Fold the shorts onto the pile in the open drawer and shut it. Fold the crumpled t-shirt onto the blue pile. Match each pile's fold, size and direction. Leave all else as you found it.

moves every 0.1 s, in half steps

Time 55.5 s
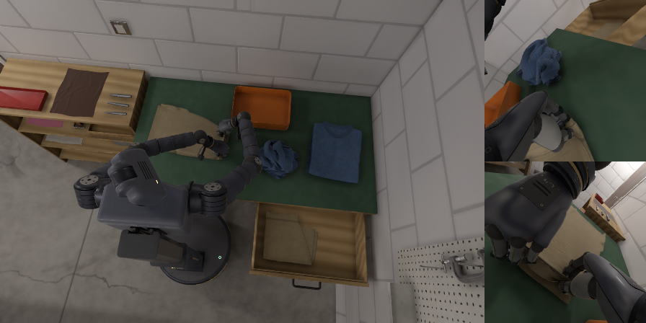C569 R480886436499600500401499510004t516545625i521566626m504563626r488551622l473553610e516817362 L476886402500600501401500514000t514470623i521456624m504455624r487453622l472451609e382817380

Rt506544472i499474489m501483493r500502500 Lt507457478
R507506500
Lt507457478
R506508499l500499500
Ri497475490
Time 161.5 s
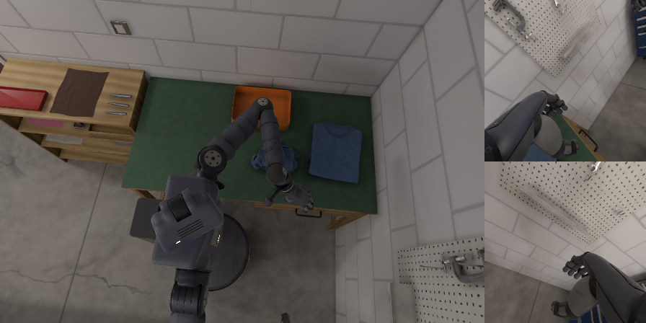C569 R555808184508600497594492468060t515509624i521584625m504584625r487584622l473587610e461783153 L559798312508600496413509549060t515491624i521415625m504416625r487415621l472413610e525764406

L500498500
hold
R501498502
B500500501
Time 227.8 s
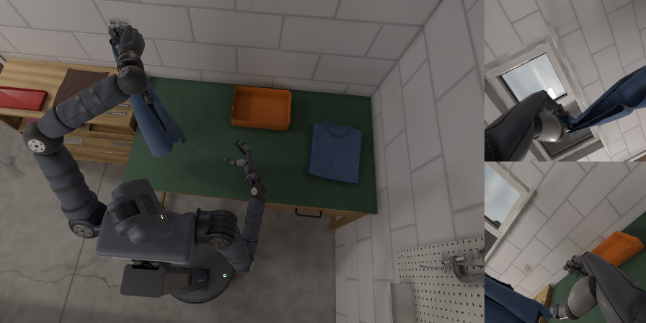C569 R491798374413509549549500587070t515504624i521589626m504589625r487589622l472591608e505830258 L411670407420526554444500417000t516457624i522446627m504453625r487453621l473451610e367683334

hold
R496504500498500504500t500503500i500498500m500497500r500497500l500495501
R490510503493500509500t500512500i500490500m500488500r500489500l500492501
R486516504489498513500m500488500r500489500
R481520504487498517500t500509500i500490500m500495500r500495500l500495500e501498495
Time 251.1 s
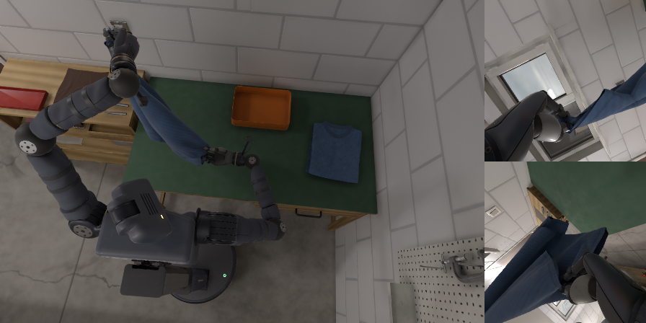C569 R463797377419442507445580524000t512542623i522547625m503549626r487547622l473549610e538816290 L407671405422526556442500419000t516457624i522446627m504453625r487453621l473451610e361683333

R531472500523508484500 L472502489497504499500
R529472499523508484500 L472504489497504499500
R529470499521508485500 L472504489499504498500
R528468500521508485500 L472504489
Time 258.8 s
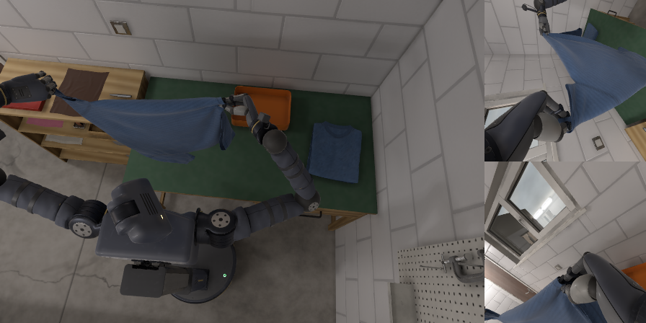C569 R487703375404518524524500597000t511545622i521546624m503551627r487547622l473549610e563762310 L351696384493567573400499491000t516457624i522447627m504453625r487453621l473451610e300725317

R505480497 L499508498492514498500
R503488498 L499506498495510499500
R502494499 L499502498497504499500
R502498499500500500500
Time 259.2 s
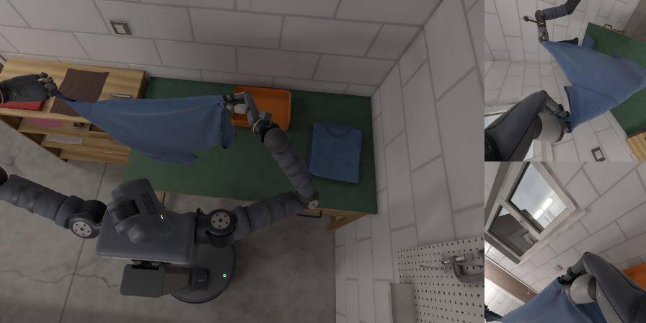C569 R487700374404518523524500597000t511545622i521546624m503551627r487547622l473549610e562761311 L351698384499571571400500499000t516457624i522447627m504453625r487453621l473451610e300726318

hold
hold
L500500500
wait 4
L500500500
hold
hold
hold
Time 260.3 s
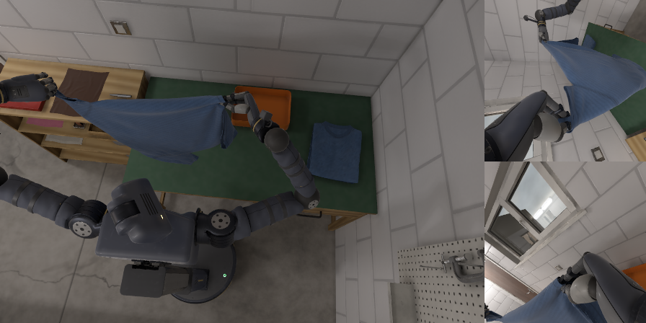C569 R488701374404518523524500597000t511545622i521546624m503551627r487547622l473549610e562761311 L351698384499571571400500499000t516457624i522447627m504453625r487453621l473451610e300726318

B494500500
B484500500
B472500500
L499496482 B462500500
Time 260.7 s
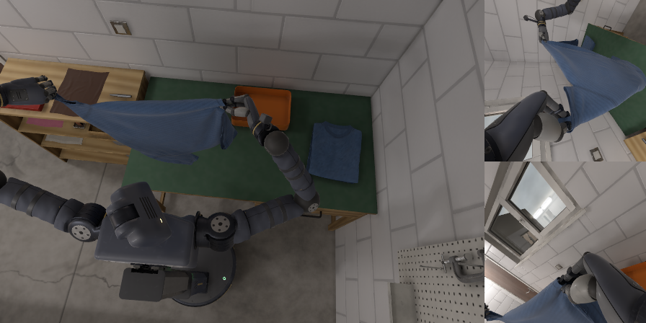C569 R487701370404518523524500597000t511545622i521546624m503551627r487547622l473549610e562761305 L351698380499571570400500499000t516457624i522447627m504453625r487453621l473451610e300726312

B452500500
B445500501
B440500501
B437500501
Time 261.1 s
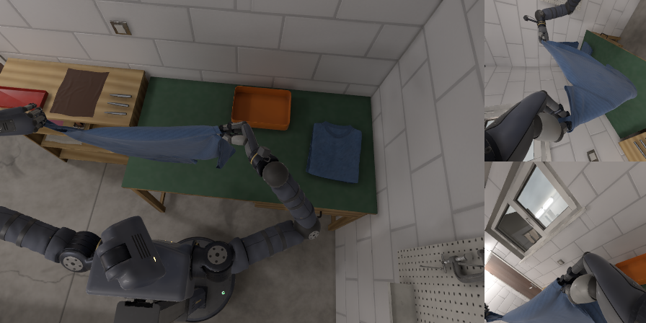C569 R485700348404518523524500597000t511545622i521546624m503551627r487547622l473549610e560761282 L349698357499571571400500498000t516457624i522447627m504453625r487453621l473451610e298726288

B436500500
B437500500
B440500500
B445500501
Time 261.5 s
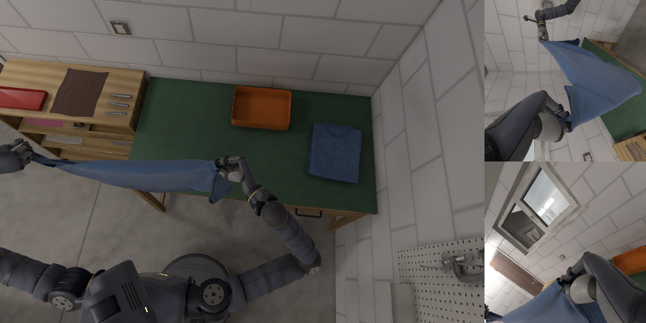C569 R483700316404518523524500597000t511545622i521546624m503551627r487547622l473549610e558761254 L346698325499570571400500498000t516457624i522447627m504453625r487453621l473451610e295726260

L500500504 B452500501
B460500500
B470500500
R501502509 B482500500
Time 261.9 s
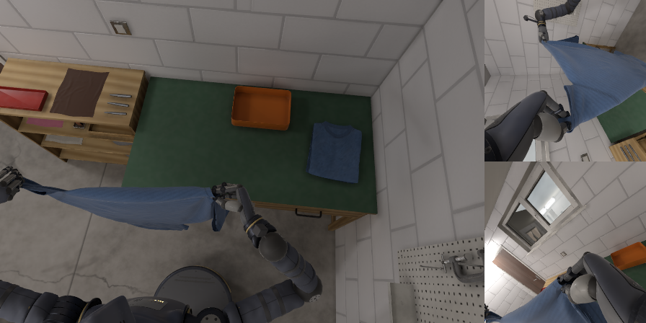C569 R482700299404518523524499597000t511545622i521546624m503551627r487547622l473549610e556761236 L345697308499570571400500498000t516457624i522447627m504453625r487453621l473451610e294726242

B493500500
hold
hold
hold
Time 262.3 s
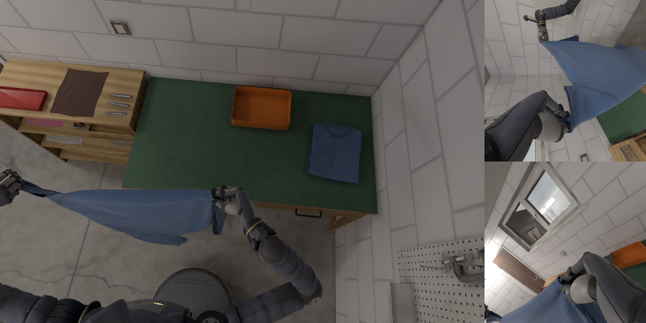C569 R481701297404518523524500597000t511545622i521546624m503551627r487547622l473549610e556760234 L345698306499571571400500498000t516457624i522447627m504453625r487453621l473451610e294726240

hold
hold
hold
hold
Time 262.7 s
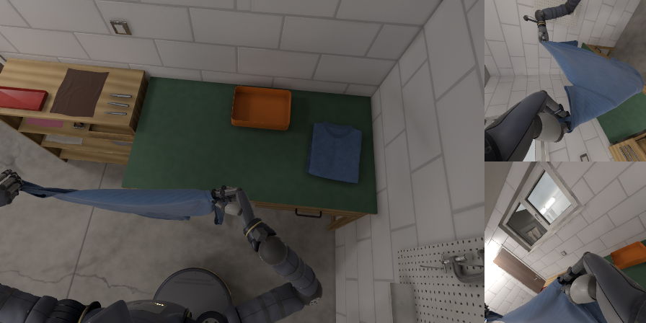C569 R481700296404518523523500597000t511545622i521546624m503551627r487547622l473549610e556760234 L345698305499570571400500498000t516457624i522447627m504453625r487453621l473451610e294726240

hold
hold
hold
hold
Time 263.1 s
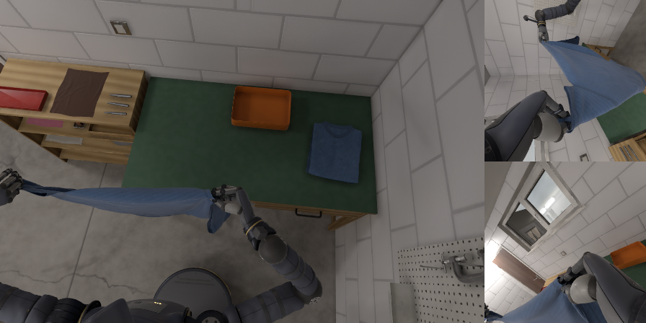C569 R481701297404518523523500597000t511545622i521546624m503551627r487547622l473549610e556760234 L345698306499571571400500498000t516457624i522447627m504453625r487453621l473451610e294726240

hold
hold
hold
hold
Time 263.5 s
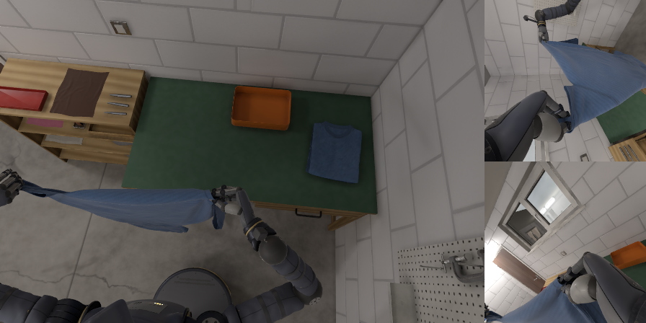C569 R481700297404518523523500597000t511545622i521546624m503551627r487547622l473549610e556760234 L345698306499571571400500498000t516457624i522447627m504453625r487453621l473451610e294726240

hold
hold
hold
hold
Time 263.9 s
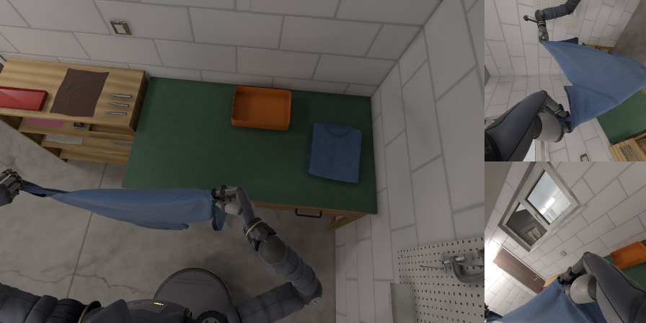C569 R481700297404518523523500597000t511545622i521546624m503551627r487547622l473549610e556760234 L345698306499571571400500498000t516457624i522447627m504453625r487453621l473451610e294726240

hold
hold
hold
hold
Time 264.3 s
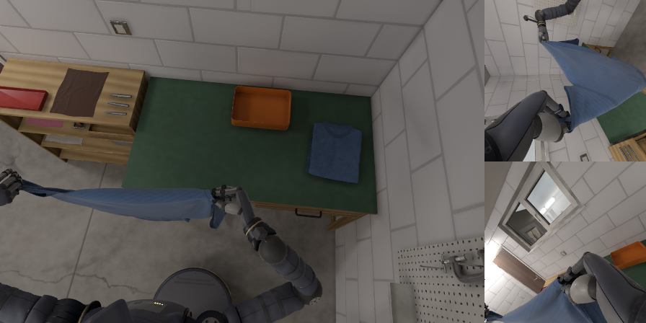C569 R481700297404518523523500597000t511545622i521546624m503551627r487547622l473549610e556760234 L345698306499571571400500498000t516457624i522447627m504453625r487453621l473451610e294726240

hold
hold
hold
hold
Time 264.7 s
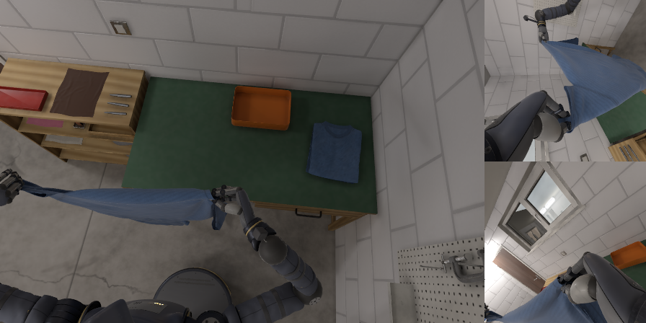C569 R481700297404518523523500597000t511545622i521546624m503551627r487547622l473549610e556760234 L345698306499571571400500498000t516457624i522447627m504453625r487453621l473451610e294726240

hold
hold
hold
hold
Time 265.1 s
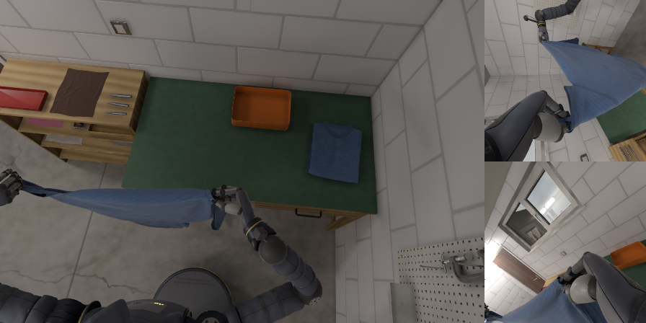C569 R481700297404518523523500597000t511545622i521546624m503551627r487547622l473549610e556760234 L345698306499571571400500498000t516457624i522447627m504453625r487453621l473451610e294726240

hold
hold
hold
hold
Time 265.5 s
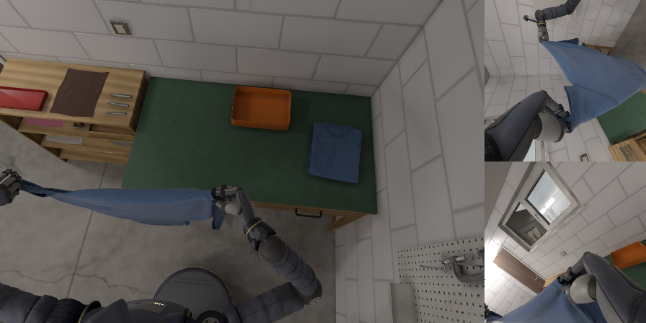C569 R481700297404518523523500597000t511545622i521546624m503551627r487547622l473549610e556760234 L345698306499571571400500498000t516457624i522447627m504453625r487453621l473451610e294726240

hold
hold
hold
hold
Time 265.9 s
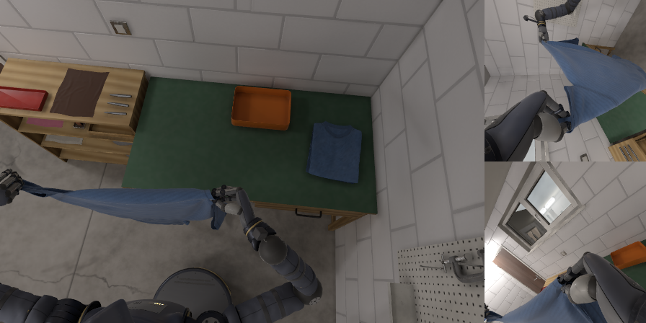C569 R481700297404518523523500597000t511545622i521546624m503551627r487547622l473549610e556760234 L345698306499571571400500498000t516457624i522447627m504453625r487453621l473451610e294726240

hold
hold
hold
hold
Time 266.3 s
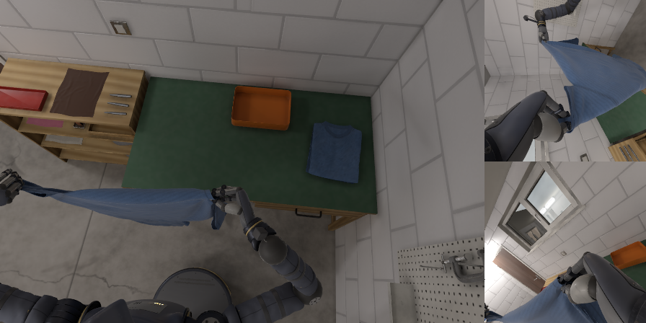C569 R481700297404518523523500597000t511545622i521546624m503551627r487547622l473549610e556760234 L345698306499571571400500498000t516457624i522447627m504453625r487453621l473451610e294726240

hold
hold
R499512503503498498500 L501512502
R499528505506496494500 L502526503499498498500
R500544507511494491500 L502542508498494497500
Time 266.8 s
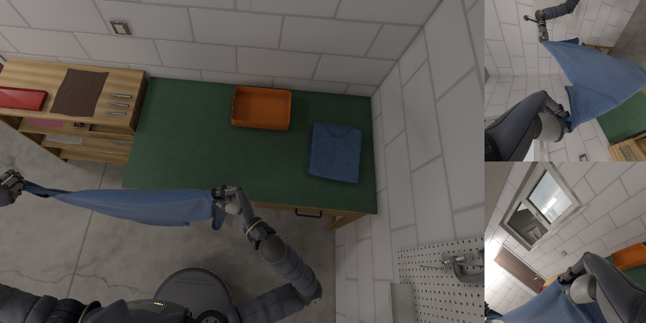C569 R481704298404519522522497598000t511545622i521546624m503551627r487547622l473549610e556762233 L345701306498571571400500498000t516457624i522447627m504453625r487453621l473451610e293728239

R499558510514492489500 L503554512496494498500
R498570513517490485500 L506566513496494498500
R498578515519490484500 L506574513497492495500
R498582515519490484500 L504576514497492495500
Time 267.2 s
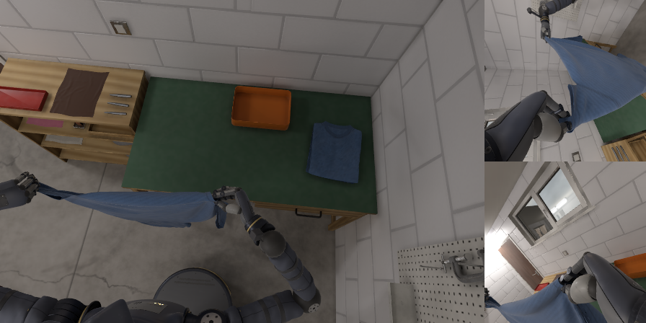C569 R481716300405525519515485598000t511545622i521546624m503551627r487547622l473549610e557772227 L346713309497572569400502493000t516457624i522447627m504453625r487453621l473451610e290736236

R497582514517488482500 L504576514495492496500
R497582514519488481500 L504576514495492496500
R498582515520488483500 L504578514495492496500
R499582514520488483500 L506580513495492496500
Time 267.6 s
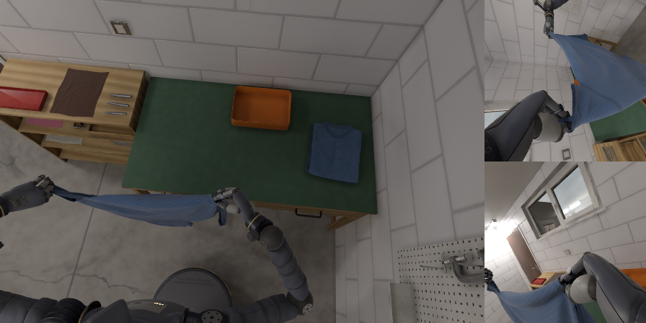C569 R480735303407535515504470595000t511545622i521546624m503551627r487547622l473549610e553786224 L347730312495575566401505486000t516457624i522447627m504453625r487453621l473451610e287743231

R498582513520488483500 L504578511497492495500
R497582514519490481500 L504578511497492495500
R496582512519490481500 L504578511495492496500
R497582511520488483500 L503580512495492496500
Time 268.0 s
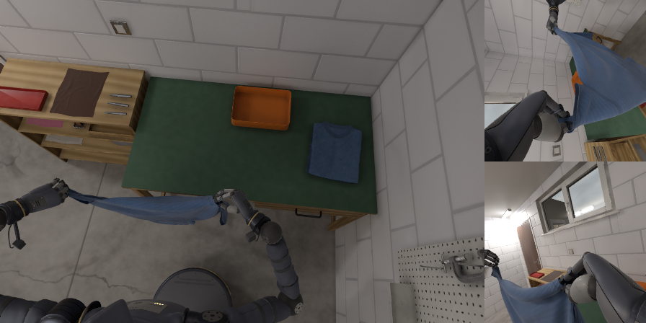C569 R480754306411544514492456590000t510545622i521546624m503552627r487547622l473549610e546799222 L348748315493577563402508480000t516457624i522446627m504453625r487453621l473451610e286749226

R498582513520488483500 L503578512497492495500
R498584513519488481500 L504578511497492495500
R497584511519488481500 L504580511495492496500
R496582509519488484500 L504580511495492496500
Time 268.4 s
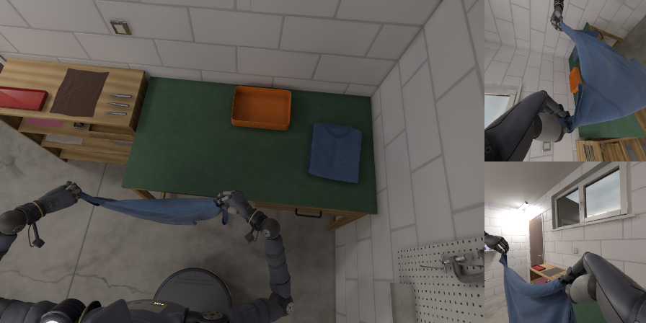C569 R480775309417554513476444580000t510546622i521546624m503552627r487547622l473549610e539808220 L349768318492580560404511472000t516457624i522446627m504453625r487453621l473451610e285752222

R496580509519490484500 L505578509497492495500
R496582509517490485500 L503578510497492495500
R498582508515492486500 L503578510497490495500
R499582510515492486500 L505580509496490493500
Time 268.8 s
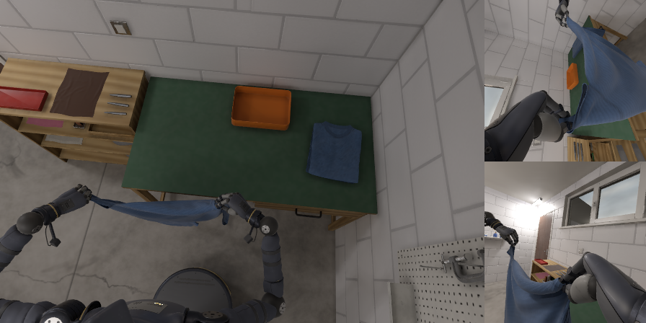C569 R479794311422561514464438570000t510546622i521546624m503552628r487547622l473549610e532815218 L350786320491582557407514466000t516457624i522446627m504453625r487453621l473451610e285753222

R499584510515492486500 L505580509496490493500
R496584509515492486500t511537476 L503580510496490493500
R496584509515492486500 L503580510496490493500
R498582508513492487500 L502580511496490493500
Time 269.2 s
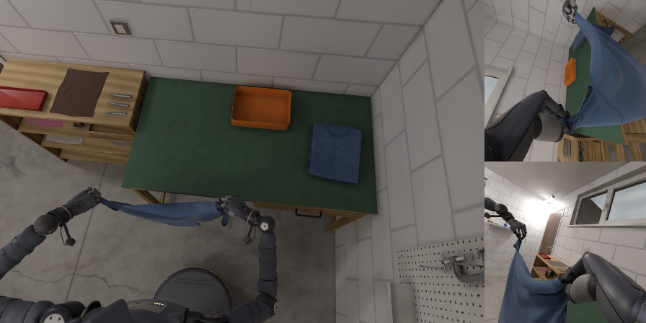C569 R478811313427566516455435561000t510546622i521546624m503552628r487547622l473549610e526820218 L351802322491584554410517459000t516457623i522446627m504453625r487453621l473451610e286754225

R497578507513492487500 L502578508497490495500
R499556505511494491500e489506502 L503556505498494497500e504498523
R499534503506496494500e492504502 L501530502498496497500
R501522502504498495500 L501516502
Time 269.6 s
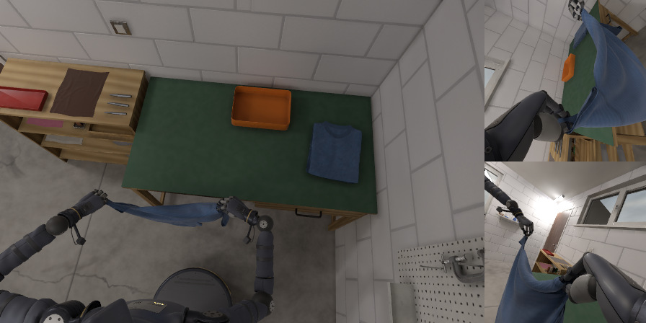C569 R478826315431570518447434553000t510546622i521546624m503552628r487547622l473549610e522822218 L351817324492585551414520453000t516457623i522446627m504453625r487453621l473451610e286754230

R501518502505498497500e497502502 L502522499e501514506
R498520501505498497500e495504503 L501520502499498498500e502522503
R499520503502498496500 L501522502e503522501
R501520502502498496500e499502503 L499520503499496498500e503526501
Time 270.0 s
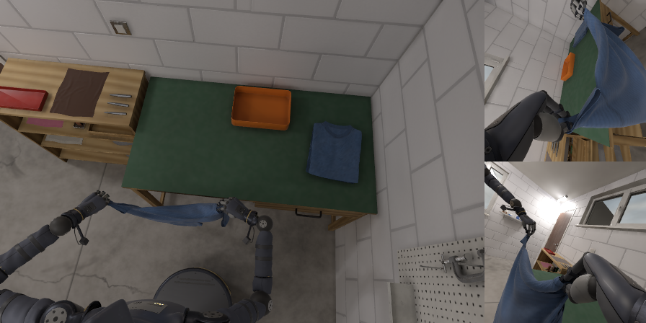C569 R478831315432571519445433550000t510546622i521546624m503552628r487547622l473549610e521823219 L351822324492586550415520452000t516457623i522446627m504453625r487453621l473451610e287758231

R501522502504498495500e492500502 L501522502e502530499
R498528501506498494500e488502503 L500528500499496498500e503536498
R498532501507496496500 L499532503498496497500e505542497
R499534503507496496500 L499534503498496497500e505538497
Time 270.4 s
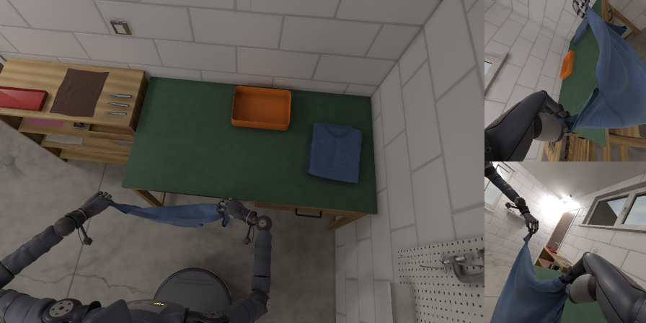C569 R478836316434572521442433547000t510546622i521546624m503552628r487547622l473549610e519824220 L352827324491587549416520450000t516457623i522446627m504453625r487453621l473451610e288765231

R498532504506496494500 L500532504499496498500e506536499
R498542504508496493500 L500540504498494497500e510542501
R498564504511494491500 L503562505497492495500e515562498
R498576504512492488500 L503574505497492495500e522576494
